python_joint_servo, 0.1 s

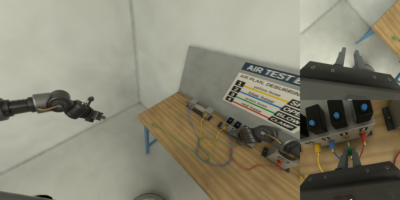R joints 44 59 -62 82 -51 -45 -43, 549 -570 54, 37 -37 -85, -71 -71 0, 13. L joints 91 65 -109 114 -47 -24 -60, 539 388 189, 49 -10 -87, -20 -98 0, 26. Torso joints 893. Base. Camera 134 9 736, 75 8 -66, 11 -99 0
right.servo_j([0.766, 1.036, -1.079, 1.434, -0.891, -0.785, -0.753])
right.gripper.move(0.013)
left.servo_j([1.581, 1.136, -1.900, 1.994, -0.822, -0.413, -1.053])
left.gripper.move(0.026)
torso.move(0.893)
base.move(0.000, 0.000, 0.000)

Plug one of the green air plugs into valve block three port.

right.servo_j([0.767, 1.034, -1.082, 1.429, -0.880, -0.781, -0.765])
right.gripper.move(0.000)
